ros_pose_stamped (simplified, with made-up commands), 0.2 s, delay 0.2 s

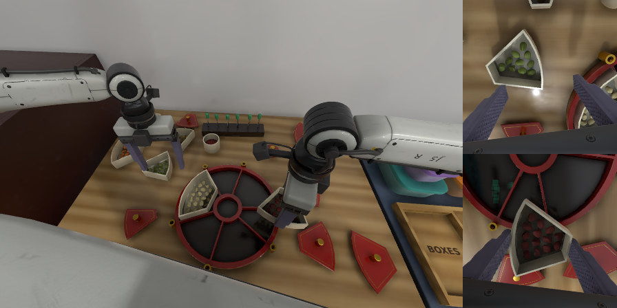R 346 -66 852, 1 0 -100, 99 -12 1, 88. L 392 300 833, -8 -3 -100, 29 -96 0, 104. Base. Head 14 52. Camera 143 19 1279, 60 15 -78, 25 -97 0
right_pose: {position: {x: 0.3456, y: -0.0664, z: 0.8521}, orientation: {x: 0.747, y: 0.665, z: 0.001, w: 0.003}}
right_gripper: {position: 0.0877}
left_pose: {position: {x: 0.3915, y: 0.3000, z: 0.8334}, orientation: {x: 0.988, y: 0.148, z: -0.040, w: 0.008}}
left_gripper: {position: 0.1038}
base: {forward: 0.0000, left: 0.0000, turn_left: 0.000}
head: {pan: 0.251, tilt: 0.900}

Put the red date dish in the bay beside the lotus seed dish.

right_pose: {position: {x: 0.2967, y: 0.0364, z: 0.8529}, orientation: {x: 0.816, y: 0.578, z: 0.001, w: 0.003}}
right_gripper: {position: 0.0770}
left_pose: {position: {x: 0.4072, y: 0.3454, z: 0.8317}, orientation: {x: 0.975, y: 0.221, z: -0.001, w: 0.001}}
